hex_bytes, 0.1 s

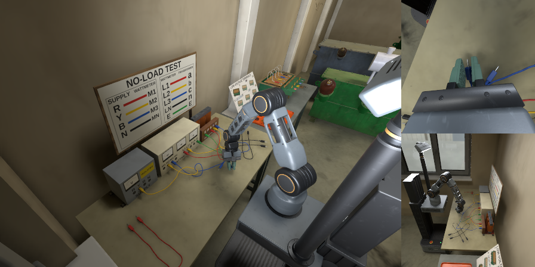R 188 828 742, 5 93 -36, -99 0 -14, 16. Base. Camera 872, 1 62 78, 100 -2 0

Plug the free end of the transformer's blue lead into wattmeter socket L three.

7E57C183081E80C7C4FFF800800800
